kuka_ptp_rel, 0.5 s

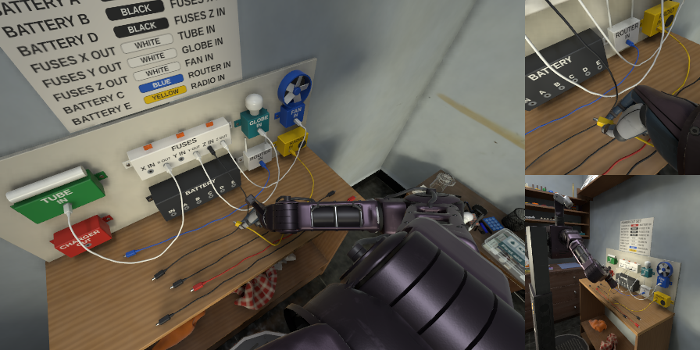R joints 2 59 -40 121 15 -54 134, 401 -200 895, 33 64 -69, 54 -73 -42, 2, tips 12 28 105, 13 47 106, 6 37 53, -8 34 48, -18 34 43. Torso joints 783. Base. Head -37 50. Camera 111 -49 1499, 51 -38 -77, -60 -80 0

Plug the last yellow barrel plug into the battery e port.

PTP_REL {A1 4.67, A2 -4.68, A3 6.05, A4 -12.41, A5 13.80, A6 -4.56, A7 8.84}
GRIP(0.0)
SET_middle({middle_x 0.1, middle_y 1.1, middle_z -0.7})
SET_ring({ring_x -0.9, ring_y 1.7, ring_z -1.8})
SET_little({little_x -0.3, little_y 0.9, little_z -0.8})
